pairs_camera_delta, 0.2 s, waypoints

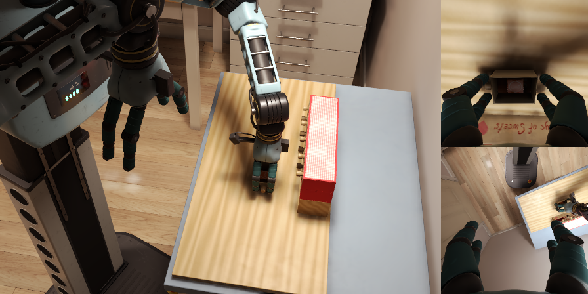R -108 -28 780, 0 67 74, 53 -63 56, 112, tips 19 -66 131, 19 66 131, -19 66 131, -19 -66 131. L 112 64 1326, 0 67 74, 16 -73 66, 80, tips 18 48 131, 19 -48 131, -19 -48 131, -19 48 131. Base. Camera 1873, -1 -67 -74

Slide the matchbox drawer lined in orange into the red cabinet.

R: position x=+1 y=+0 z=+0 rotation rx=+0.0 ry=+0.1 rz=+0.0 | L: position x=+0 y=-10 z=-11 rotation rx=-0.1 ry=+0.1 rz=+0.1 thumb thumb_x=+0 thumb_y=+1 thumb_z=+0 index index_x=+0 index_y=+0 index_z=+0 middle middle_x=+0 middle_y=+0 middle_z=+0 ring ring_x=+0 ring_y=+1 ring_z=+0 | base forward=+0 left=+0 turn_left=+0.0
